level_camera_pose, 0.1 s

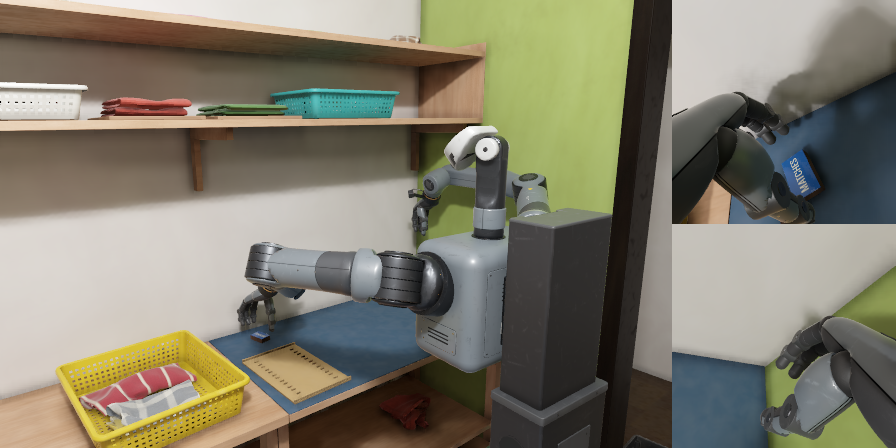R 311 388 1759, 0 100 0, -14 0 99, 45, tips 17 16 124, 26 78 124, 6 78 125, -15 78 121. L -247 609 1428, 0 100 -1, 78 0 -63, 78, tips 17 1 124, 28 -94 125, 6 -94 125, -17 -94 121. Base. Camera 663, 0 20 98, 100 2 0
R578597690500600500486500599045t500500500i500500500m500500500r500500500 L438652607500600499578500437078t500500500i500500500m500500500r500500500 B500500500

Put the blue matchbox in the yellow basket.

Ri501501500 L438653607500600499578500437078
